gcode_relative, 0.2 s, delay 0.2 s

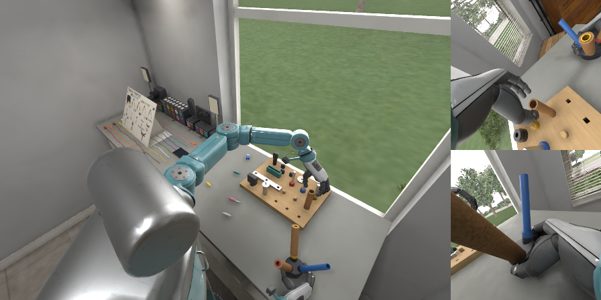R 459 156 17, -3 93 -37, 100 3 0, 60, tips 15 9 124, 24 85 126, 7 84 125. L 550 414 159, 0 0 -100, -76 64 0, 41, tips 15 -19 124, 24 -75 126, 7 -75 126. Base. Camera 286 -167 863, -11 75 -65, 99 9 -6

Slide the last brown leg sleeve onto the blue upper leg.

T1 G91 G1 X0.0 Y0.0 Z0.0 A0.0 B0.0 C0.0 S45.0
T2 G91 G1 X-0.2 Y0.4 Z-12.0 A0.0 B0.0 C0.0 S32.7
T2 M100 (thumb) 0.2 -5.0 0.0
T2 M100 (index) -1.0 5.1 0.0
T2 M100 (middle) 0.0 4.9 0.0
